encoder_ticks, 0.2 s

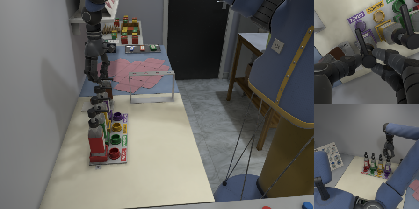R joints 122 35 -127 94 -69 24 95, 841 -283 233, 1 1 -100, 64 77 2, 15, tips 0 -18 176, 15 19 178, -15 19 178. Torso joints 688. Base. Camera 848 684 710, -22 -80 -55, -96 26 0
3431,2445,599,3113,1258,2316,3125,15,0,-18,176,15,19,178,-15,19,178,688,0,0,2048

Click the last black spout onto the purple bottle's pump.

3437,2445,601,3113,1252,2320,3125,0,0,9,162,15,-3,168,-15,-3,168,689,0,0,2048
